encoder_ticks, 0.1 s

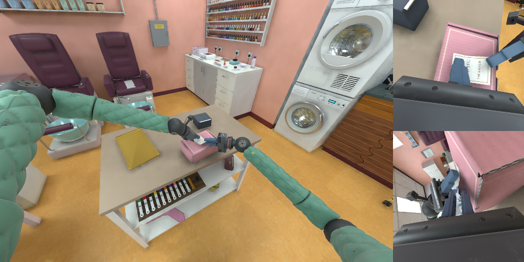R joints 21 39 -32 111 -83 38 46, 729 -85 102, 35 92 -17, -17 -11 -98, 12. L joints 97 33 -120 109 -127 22 43, 777 -34 96, 38 -60 -70, -85 -53 -1, 0. Torso joints 685. Base. Head -2 39. Camera 147 -4 655, 78 -3 -63, -3 -100 0
2284,2488,1685,3314,1105,2485,2568,12,3155,2425,677,3288,604,2300,2541,0,685,0,0,2048,2026,2487

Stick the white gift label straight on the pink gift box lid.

2272,2502,1699,3323,1123,2488,2558,12,3154,2422,673,3285,608,2301,2540,2,685,0,0,2048,2027,2487
